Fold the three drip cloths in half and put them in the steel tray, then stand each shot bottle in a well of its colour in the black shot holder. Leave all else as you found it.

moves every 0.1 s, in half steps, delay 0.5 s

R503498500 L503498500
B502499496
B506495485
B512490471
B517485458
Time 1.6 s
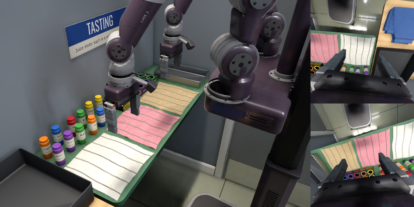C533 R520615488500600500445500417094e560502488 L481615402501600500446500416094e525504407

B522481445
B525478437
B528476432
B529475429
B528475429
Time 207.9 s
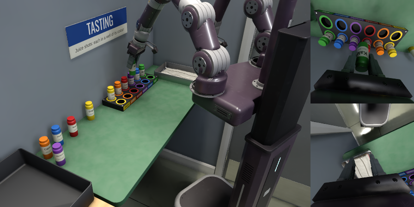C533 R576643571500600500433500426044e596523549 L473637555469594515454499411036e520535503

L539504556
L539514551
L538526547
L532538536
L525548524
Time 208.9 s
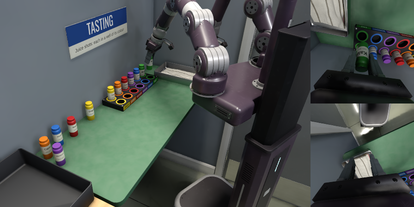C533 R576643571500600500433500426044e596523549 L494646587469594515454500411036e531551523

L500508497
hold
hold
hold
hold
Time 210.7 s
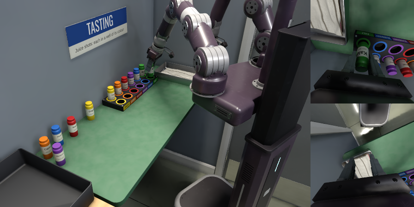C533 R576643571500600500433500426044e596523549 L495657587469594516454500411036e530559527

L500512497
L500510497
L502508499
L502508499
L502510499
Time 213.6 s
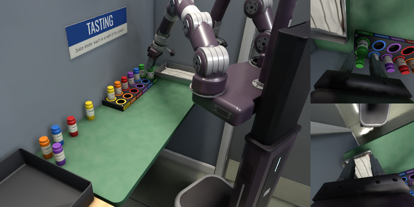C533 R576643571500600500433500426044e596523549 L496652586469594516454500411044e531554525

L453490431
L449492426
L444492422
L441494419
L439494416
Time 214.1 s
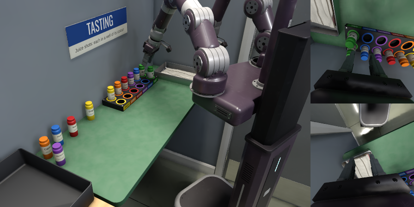C533 R576643571500600500433500426044e596523549 L489644575469594516454500411044e528544517

L438494411500498500500
L439496409
L440494410
L440494410
L444496412
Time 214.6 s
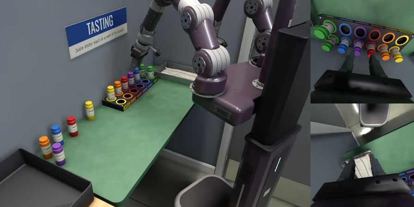C533 R576643571500600500433500426044e596523549 L474642554470594516454500411044e519538506

L447498413
L451498415497498502500
L455498414
L459500416
L459502416
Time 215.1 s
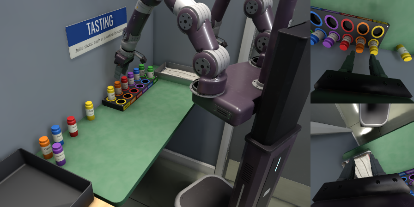C533 R576643571500600500433500426044e596523549 L458641530470594517454501411044e510534493

L459504413
L461506414
L462508416
L462510416
L463512418
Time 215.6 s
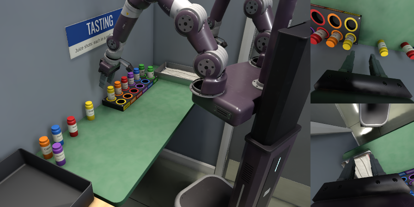C533 R576643571500600500433500426044e596523549 L445641507470594516455500411044e502533480

L464512422
L468512431
L473510440
L477510450
L482510459
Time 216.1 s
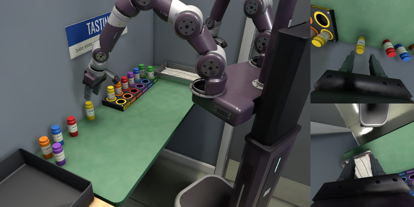C533 R576643571500600500433500426044e596523549 L433644484470594516454501411044e495537467

L485508466
L491508474
L495508484
L497504490
L499500496
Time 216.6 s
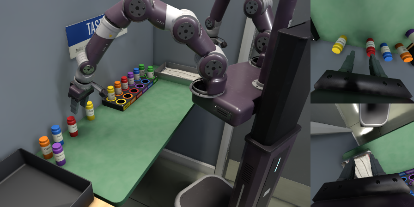C533 R576643571500600500433500426044e596523549 L424648466470594517454501411044e490543457

hold
hold
hold
hold
hold
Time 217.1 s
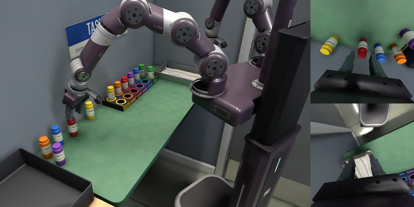C533 R576643571500600500433500426044e596523549 L421650459470594516454501411044e487547453

L504496502
hold
hold
L504498499
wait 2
L500500500
L500504500
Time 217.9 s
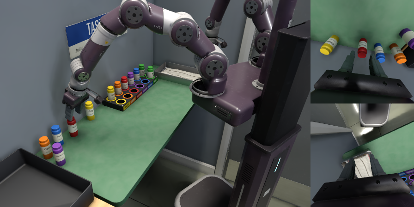C533 R576643571500600500433500426044e596523549 L421650460470594516454500411044e487547454

L500508503
L498514504498500501500
L495518504
L494520502
L494520502500500500500
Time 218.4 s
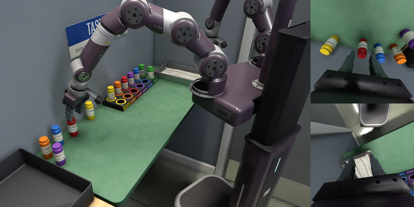C533 R576643571500600500433500426044e596523549 L421651460470594516454501411044e487547454

L495520504
L495518504
L495518504
L495520504
L495520504
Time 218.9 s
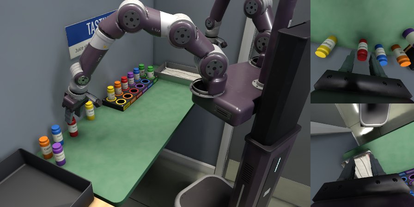C533 R576643571500600500433500426044e596523549 L419655461469594515454500411044e485551454

L498518504
L498516504
L498510501
L498506501
hold
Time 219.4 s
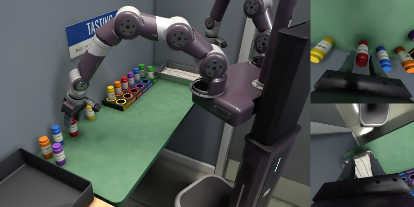C533 R576643571500600500433500426044e596523549 L417662461470594515454500411044e482557455

hold
hold
L504496499500500500495
hold
L502498499500500500495
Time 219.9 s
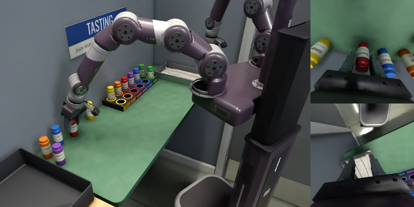C533 R576643571500600500433500426044e596523549 L416666462470594515454500411044e480560455

hold
L502498499500500500495
hold
hold
hold
hold
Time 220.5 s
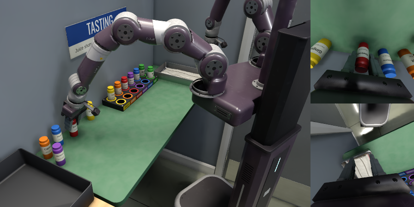C533 R576643571500600500433500426044e596523549 L416666462470594516454500411037e480561455

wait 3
L503496500
L503494500
L503492500
L502490499
L502490499
L503488500
L503486500
L503484500
L504478499
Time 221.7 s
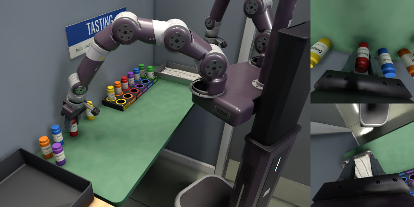C533 R576643571500600500433500426044e596523549 L416666462470594515454500411036e480560455

L504470499
L505460496
L506452498
L511442504
L518434511
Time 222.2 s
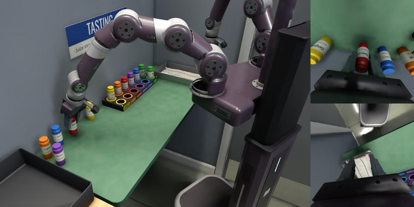C533 R576643571500600500433500426044e596523549 L416663462470594515454500411036e481558455

L528430521
L537434532
L538456544
L536478551
Re500500500 L537492555e514476529
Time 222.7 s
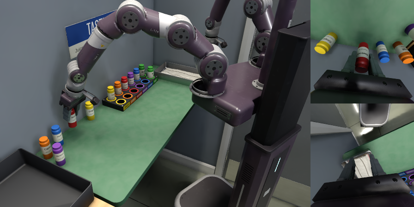C533 R576643571500600500433500426044e596523549 L417652462470594515454500411036e485550456

L539494561501500502500
L541494567
L543492570
L545492576
L545494576
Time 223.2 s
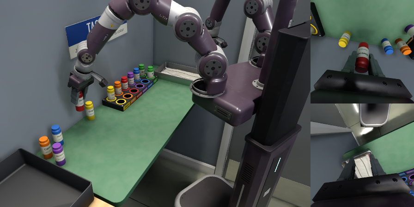C533 R576643571500600500433500426044e596523549 L425639472470594515454499411036e494538461

L546494578
L547496579502502499500
L546496578
L547496575
L547496572502500499500
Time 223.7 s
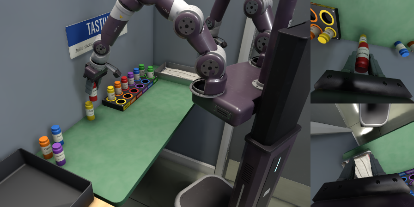C533 R576643571500600500433500426044e596523549 L436638491469594515455499411036e500532471

L549498568
L552500569
L555502569
L557504565
L555506559
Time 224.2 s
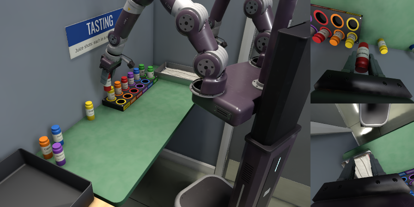C533 R576643571500600500433500426044e596523549 L448637512469594515454499411036e506531483

L549512555503502498500
L546520551
L541536544502500499500
L534548535
L523550520
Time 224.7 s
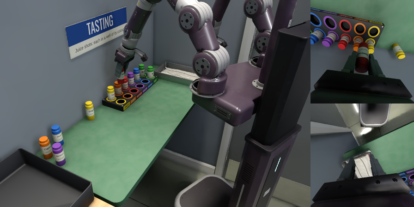C533 R576643571500600500433500426044e596523549 L462638531469594514455499411036e514531493

L510544507
L504538499
L502530496
L502518496
L500510497
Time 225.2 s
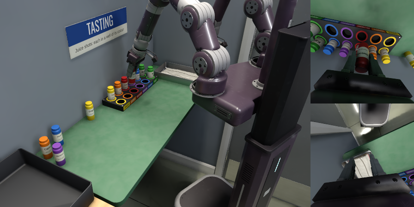C533 R576643571500600500433500426044e596523549 L473646545470594515455500411036e517537503

hold
L502500499
hold
hold
hold
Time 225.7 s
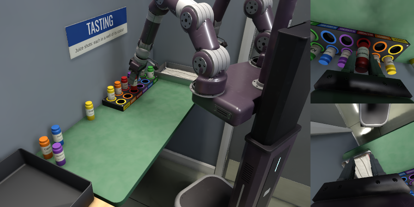C533 R576643571500600500433500426044e596523549 L474656546469594516455500411036e516544506

hold
L500498497
L499498496
hold
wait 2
L503500500
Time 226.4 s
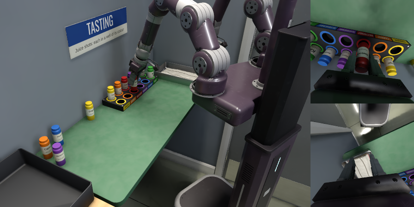C533 R576643571500600500433500426044e596523549 L474657546469594516455500411036e516545506

hold
L501504502
L501508502
L502510499
L502508499
L502508499
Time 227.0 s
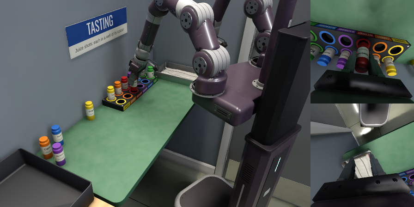C533 R576643571500600500433500426044e596523549 L474657546469594516455500411036e515545506

L503512498
L502512499
L502510499
L502510499
L502510499
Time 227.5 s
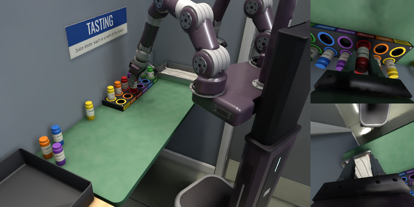C533 R576643571500600500433500426044e596523549 L473660546469594516455500411036e515547507

L503508498
L502502499
L502500499
hold
hold
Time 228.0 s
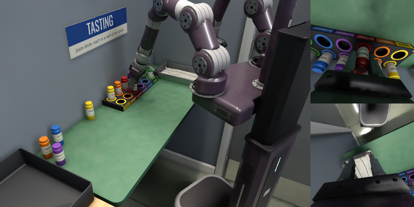C533 R576643571500600500433500426044e596523549 L473663546469594516455500411036e515551508

L502498499499500498510
L502498499499500498508
L500500497500500500500
hold
hold
hold
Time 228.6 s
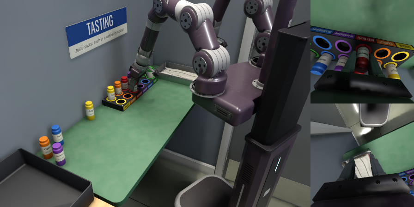C533 R576643571500600500433500426044e596523549 L473665546469594516455500411036e514552508

L502492499
L503486498
L503478498
L503470498
L505460496
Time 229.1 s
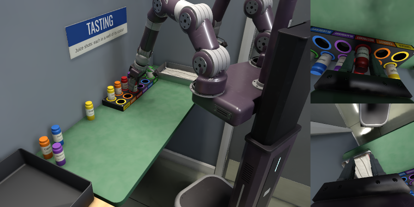C533 R576643571500600500433500426044e596523549 L473665546470594515455500411044e514552508

L505450496
L500438487
L493436478
L479448466501500502500
L465468454
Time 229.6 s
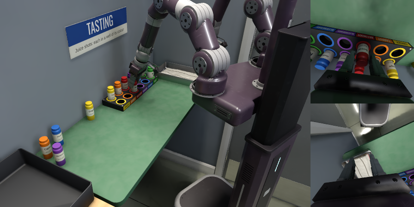C533 R576643571500600500433500426044e596523549 L474659546470594515455500411044e515548507

L445480444
L433484438
L427486427498500501500
L428490421
L434492419
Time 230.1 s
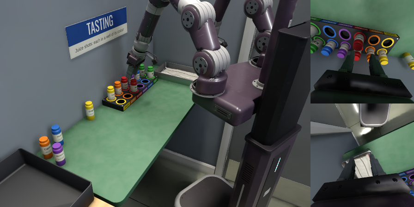C533 R576643571500600500433500426044e596523549 L471645540469594516454500411044e517536500

L444494419
L453496415498498501500
L465498414497498502500
L470498410
L471500409
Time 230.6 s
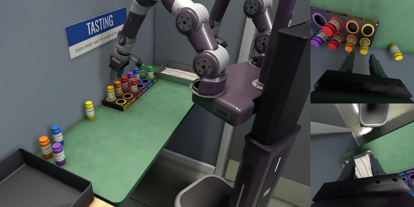C533 R576643571500600500433500426044e596523549 L453642521470594516454501411044e508533489

L476502408
L479502406
L481502404
L485504406
L485506406497500500500
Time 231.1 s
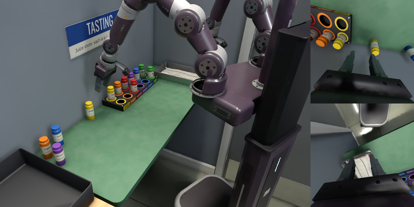C533 R576643571500600500433500426044e596523549 L442641498470594516455500411044e501533477

Re501500502 L483506405e481508449
L485506406
L483506408
L481506409
L481508412
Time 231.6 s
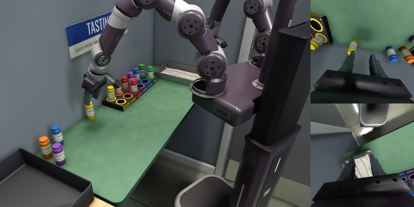C533 R576643571500600500433500426044e596523549 L436642473470594516454501411044e498534462

L479508416
L477508417
L476508425
L478508434
L479506443
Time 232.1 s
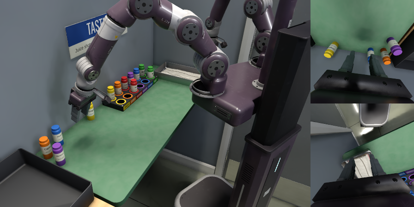C533 R576643571500600500433500426044e596523549 L430645447470594516454500411044e494538448

L481506454
L485508466
L488508474
L494506482
L498504491
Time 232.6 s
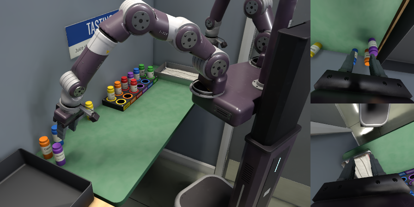C533 R576643571500600500433500426044e596523549 L423647426470594516454500411044e490546436

L500502497
L502498499
hold
hold
hold
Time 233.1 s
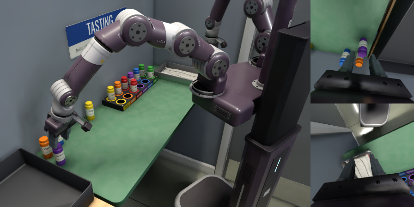C533 R576643571500600500433500426044e596523549 L420650419470594516454500411044e488553431

hold
hold
L504496502
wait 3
L502502499
L502506499
L500514500
L498520501
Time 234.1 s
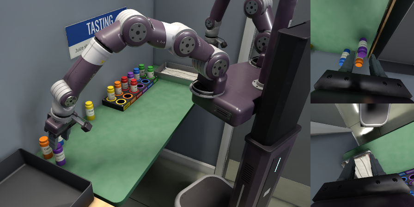C533 R576643571500600500433500426044e596523549 L420650419470594515454500411044e487553431

L498524504
L496524505
L495522504
L495522504
L495524504
L495524504
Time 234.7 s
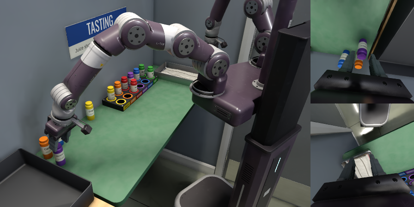C533 R576643571500600500433500426044e596523549 L419654419470594515454500411044e486556430

L494520505
L492518503
L497514502
L498508501
hold
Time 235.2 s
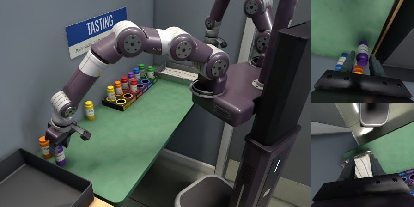C533 R576643571500600500433500426044e596523549 L417661420470594515454500411044e484562430

hold
hold
L503498500501500502495
hold
hold
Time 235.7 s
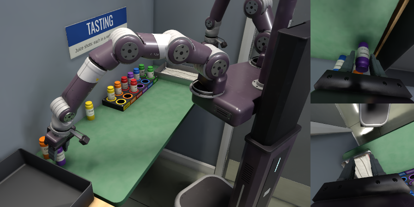C533 R576643571500600500433500426044e596523549 L415666421470594515454500411044e482566431

L503496500500500500495
hold
L503496500500500500495
hold
hold
